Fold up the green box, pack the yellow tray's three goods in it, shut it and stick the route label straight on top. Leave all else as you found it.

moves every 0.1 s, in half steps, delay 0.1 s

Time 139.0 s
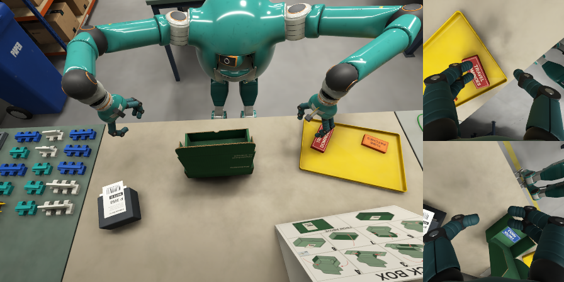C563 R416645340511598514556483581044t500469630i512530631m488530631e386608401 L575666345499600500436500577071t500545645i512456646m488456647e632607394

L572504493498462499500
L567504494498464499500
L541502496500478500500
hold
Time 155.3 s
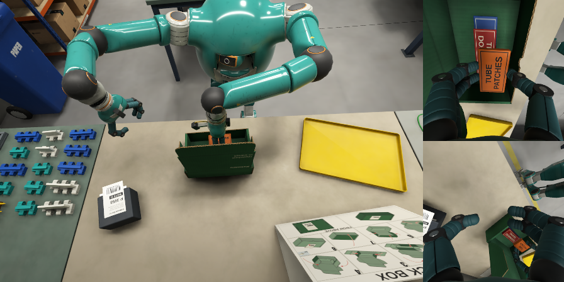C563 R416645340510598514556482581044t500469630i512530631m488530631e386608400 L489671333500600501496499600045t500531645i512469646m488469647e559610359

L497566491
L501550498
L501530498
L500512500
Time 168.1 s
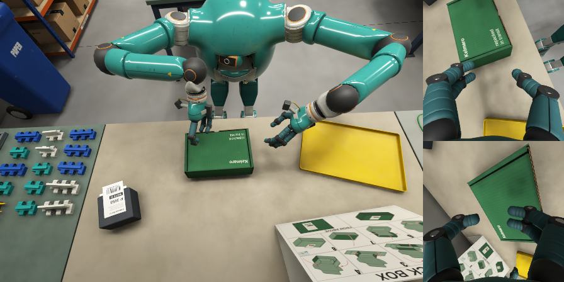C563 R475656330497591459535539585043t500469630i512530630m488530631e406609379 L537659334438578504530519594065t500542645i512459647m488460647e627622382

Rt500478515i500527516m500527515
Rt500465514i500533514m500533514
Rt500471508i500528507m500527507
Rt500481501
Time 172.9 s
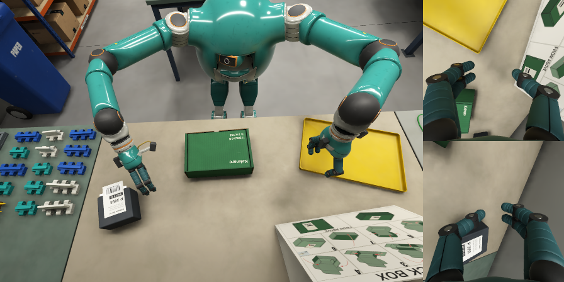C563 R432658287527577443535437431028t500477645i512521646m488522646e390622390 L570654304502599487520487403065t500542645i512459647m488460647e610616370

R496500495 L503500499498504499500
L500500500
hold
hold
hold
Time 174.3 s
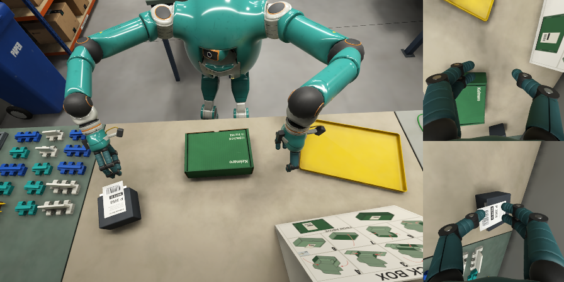C563 R399658305523577440526436428028t500477645i512521646m488522646e368623412 L540654310501599486508486401065t500542645i512459647m488460647e586616373

B490482488
B494490492
L504502498
hold
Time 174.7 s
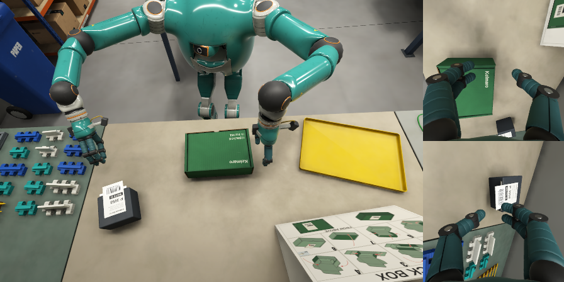C563 R385658315520576439523435427028t500477645i512521646m488522646e358623423 L525654314501599486504486401065t500542645i512459647m488460647e574616375

hold
hold
hold
hold
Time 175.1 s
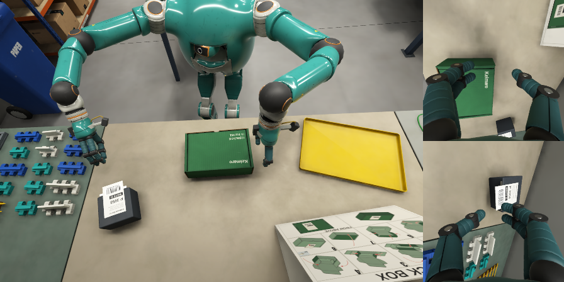C563 R386658314520577439524436427028t500477645i512521646m488522646e358623423 L526654314501599486504486401065t500542645i512459647m488460647e574616375

hold
R506516492486500495500
R510530485472500491500
R507540486465500488500 L500500500
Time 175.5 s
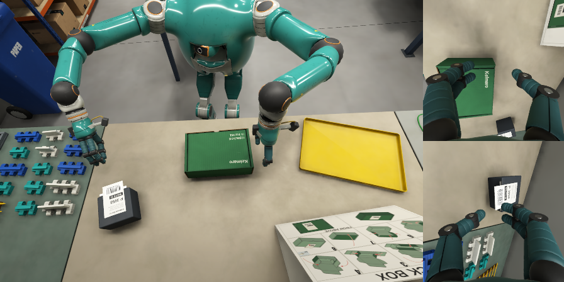C563 R386659313521574436523433430028t500477645i512521646m488522646e357625424 L526654314501599486504486401065t500542645i512459647m488460647e574616375

R506538485463500487500 L503500499
R506540485465500488500
R507538483465500488500
R507540483463500487500 L502500501
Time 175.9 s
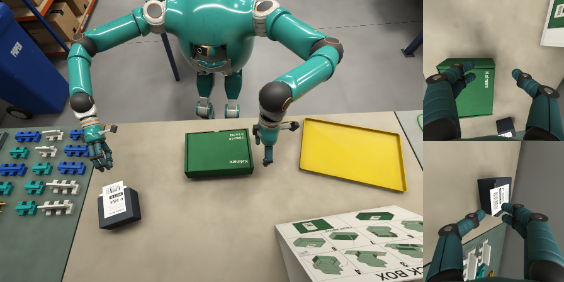C563 R387667309526553419516415450028t500477645i512521646m488522646e354633429 L526654314501599486504486401065t500542645i512459647m488460647e574616375

R506538485466500489500
R504524491478500493500
L501500498
hold
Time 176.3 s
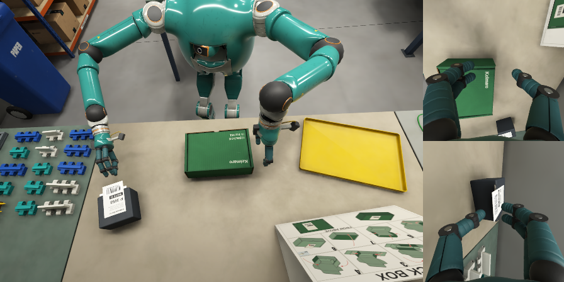C563 R389674306530532410509405470028t500477645i512521646m488522646e354643431 L526654314501599486504486401065t500542645i512459647m488460647e575616376

L500500500
R498502496
R498508477e512494479
R504514459500502500500e522500460
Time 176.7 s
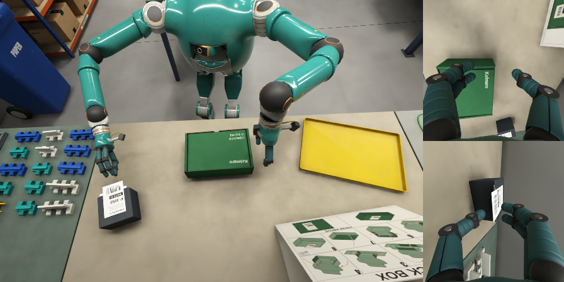C563 R388674306530531410509405471028t500477645i512521646m488522646e354643431 L526654314501599486504486401065t500542645i512459647m488460647e575616376

R509512455e526514462
R509508462
R505500479
hold
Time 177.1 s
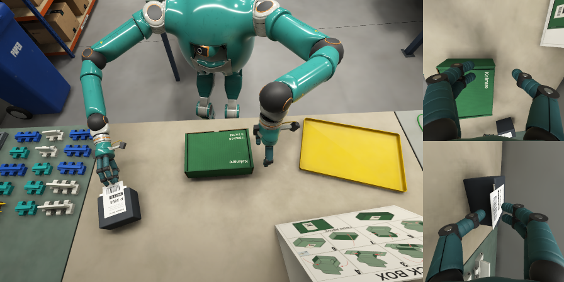C563 R390677297529531409509405470028t500477645i512521646m488522646e359645423 L527654314501599486504486401065t500542645i512459647m488460647e575616376

hold
Rt500504500i500496500m500496500
Rm500495500
Rt500504500i500495500
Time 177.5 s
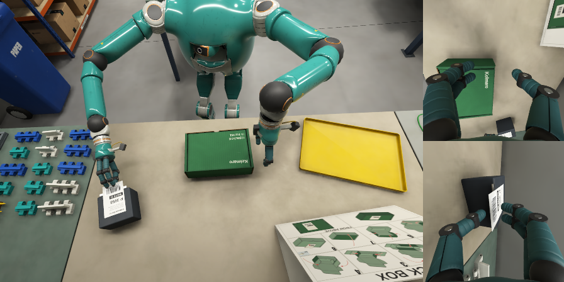C563 R390677297529531409509405470024t500479645i512520646m488521647e359645422 L526654314501599486504486401065t500542645i512459647m488460647e575616376

Rt500504500i500495500m500495500
Rt500504500i500495500m500495500
Rt500504500i500495500m500495500
Rt500504500i500495500m500495500
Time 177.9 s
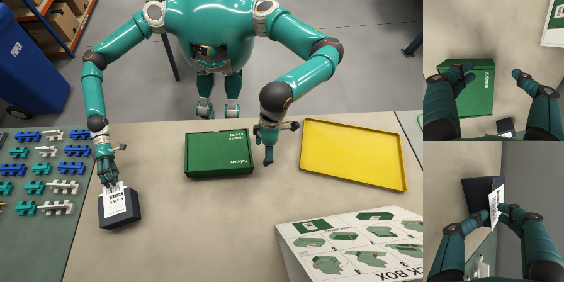C563 R390677297529531409509405470014t500484645i512514646m488515647e359645422 L526654314501599486504486401065t500542645i512459647m488460647e575616376

Rt500504500i500495500m500495500
Rt500504500i500495500m500495500
Rt500504500i500495500m500495500
Rt500504500i500495500m500495500
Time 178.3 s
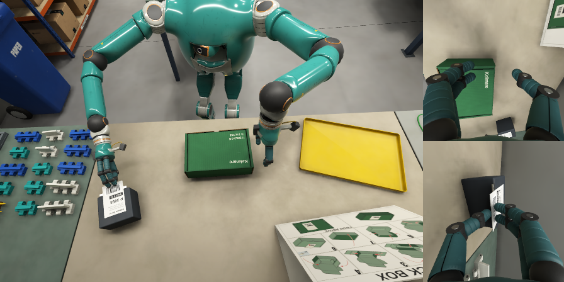C563 R390677297529531409509405470003t500488645i512509647m488509647e359645422 L526654314501599486504486401065t500542645i512459647m488460647e575616376

Rt500504500i500496500m500495500
Rt500504500i500499500m500499500
Rt500501499i500498499m500498499
R499502497t500504498i500495498m500495498
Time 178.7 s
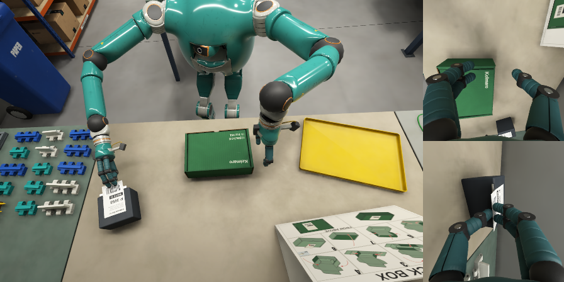C563 R390676297529531409509405470000t500491646i512507647m488507647e359645422 L526654314501599486504486401065t500542645i512459647m488460647e575616376

Rt500507497i500493497m500493497
Rt500508497i500492497m500493497
R501498498t500509496m500493497
R501492498
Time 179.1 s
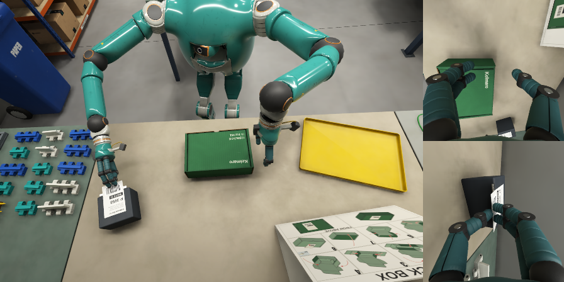C563 R390677297529531409509405471000t500491645i512506647m488506647e359646422 L527654314501599486504486401065t500542645i512459647m488460647e575616376

R499484497
R501480496
R501476496
R502468494
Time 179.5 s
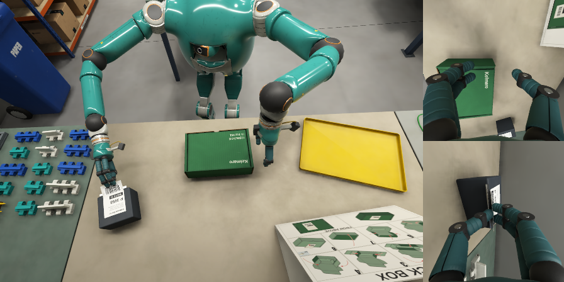C563 R390673296529531409509405470000t500492645i512505647m488505647e359644422 L527654314501599486504486401065t500542645i512459647m488460647e575616376

R502462494t500507497
R501448496
R502434501
R505428525
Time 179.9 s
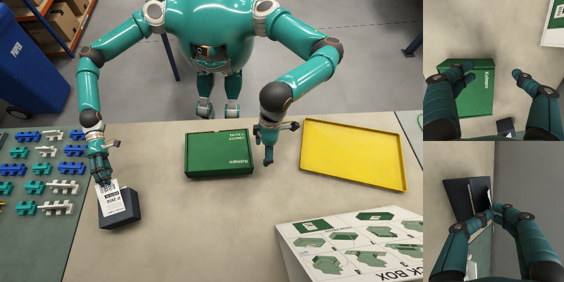C563 R391663295529531409509405471000t500492645i512505647m488505647e359641421 L526654314501599486504486401065t500542645i512459647m488460647e575616376

R511432548500502500500
R534460550
R557484536500504500500e493520514
R572500529500506500500
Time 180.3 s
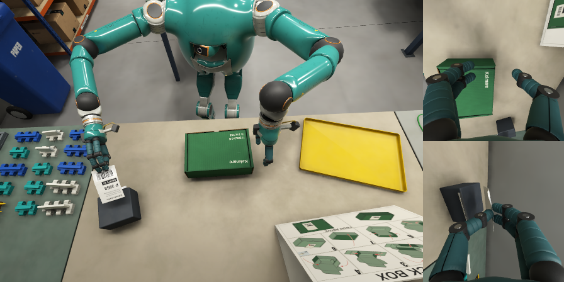C563 R396652304528531409509405470000t500492645i512505647m488505647e355633427 L526654314501599486504486401065t500542645i512459647m488460647e575616376

R582500532500508500500
R595500535500508500500
R601502537500508500500
R602504535500508500500
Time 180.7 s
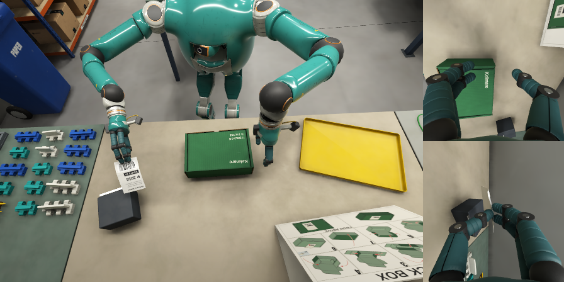C563 R415652311522531408507405470000t500492645i512505647m488505647e357643425 L526654314501599486504486401065t500542645i512459647m488460647e575616376

R600502534498508499500e539536456
R601502537500508500500e547530452
R602502538500508500500e557530447
R602502535499508502500e567528444
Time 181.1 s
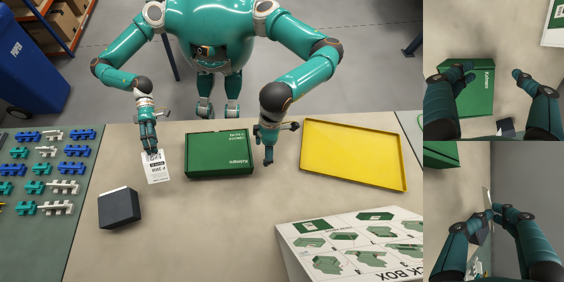C563 R437653319517531406505405469000t500492645i512505647m488505647e365651416 L526654314501599486504486401065t500542645i512459647m488460647e575616376

R602506535500508500500e575528442
R602502535500508500500e584522443
R601504537500508500500e594518447
R601504537500510500500e598514451
